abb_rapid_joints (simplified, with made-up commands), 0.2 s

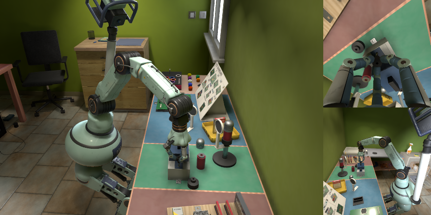R joints 36 25 77 8 69 -163, 449 -316 118, 0 1 -100, -56 83 0, 17, tips 0 -16 145, 14 8 145, -15 9 146. Torso joints 127. Base. Camera 557 -1151 820, -19 86 -48, 98 20 -2
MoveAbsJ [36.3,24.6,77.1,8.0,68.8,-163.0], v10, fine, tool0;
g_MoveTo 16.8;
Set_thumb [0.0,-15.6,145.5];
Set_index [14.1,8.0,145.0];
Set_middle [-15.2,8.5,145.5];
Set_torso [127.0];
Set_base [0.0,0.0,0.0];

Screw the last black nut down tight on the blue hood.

MoveAbsJ [36.4,25.0,77.5,8.1,68.1,-163.2], v10, fine, tool0;
g_MoveTo 2.4;
Set_thumb [0.0,-1.9,138.6];
Set_index [-2.9,0.0,134.9];
Set_middle [3.2,-1.9,134.7];
Set_base [0.0,-0.2,0.0];
